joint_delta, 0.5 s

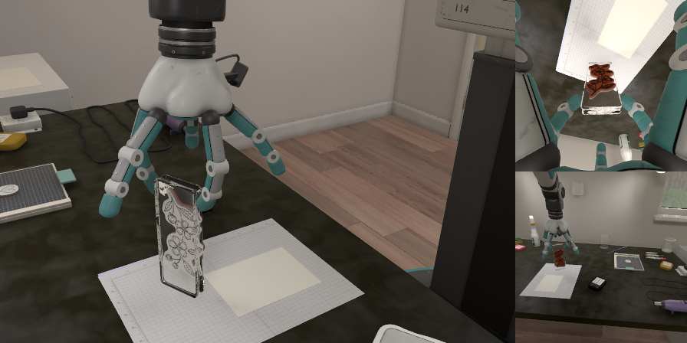R joints -1 53 75 4 46 -62, 736 21 154, 10 6 -99, 51 86 10, 158, tips 0 -118 127, 109 -36 131, 22 29 149, -67 92 131, -34 -12 148. Torso joints 716. Camera 958 495 428, -50 -74 -44, -83 56 0

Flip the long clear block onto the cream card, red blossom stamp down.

R480451603476376735500t500500500i502499498m496496499r499502498l505503499
